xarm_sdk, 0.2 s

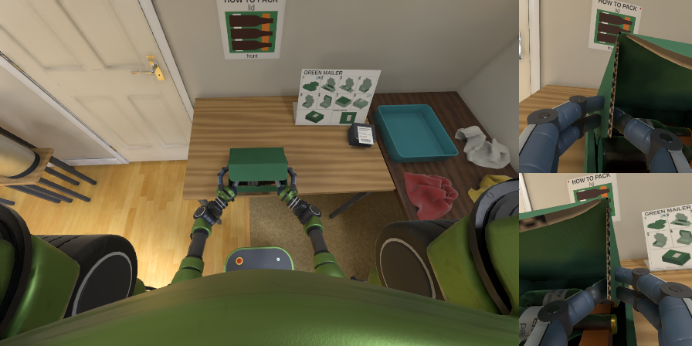R 500 -110 130, 99 12 8, 13 -99 -4, 0, tips 0 2 142, 12 16 144, -12 17 145. L 508 130 134, 99 -13 8, -13 -99 4, 0, tips 0 5 142, 12 -8 143, -12 -10 144. Base. Camera 92 26 913, 45 -3 -89, -4 -100 2
right.set_servo_cartesian([500.3, -109.6, 129.7, -25.9, -84.7, -146.9])
right.set_gripper_position(0)
right.move_thumb(0.0, 1.9, 142.1)
right.move_index(11.5, 15.9, 144.2)
right.move_middle(-11.5, 16.7, 144.7)
left.set_servo_cartesian([508.0, 130.2, 134.5, 24.4, -85.0, 148.0])
left.set_gripper_position(0)
left.move_thumb(0.0, 5.0, 142.4)
left.move_index(11.5, -7.9, 142.7)
left.move_middle(-11.5, -10.2, 144.3)
base.move(0.0, 0.0, 0.0)

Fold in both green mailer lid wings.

right.set_servo_cartesian([496.4, -109.5, 114.5, -14.4, -83.3, -157.6])
right.move_thumb(0.0, 23.1, 126.1)
right.move_index(11.5, -9.1, 133.5)
right.move_middle(-11.5, 0.9, 137.7)
left.set_servo_cartesian([504.3, 129.8, 119.6, 13.0, -83.4, 158.7])
left.move_thumb(0.0, -15.9, 129.3)
left.move_index(11.5, 13.3, 132.6)
left.move_middle(-11.5, 6.5, 135.8)
base.move(-0.1, -0.1, 0.0)
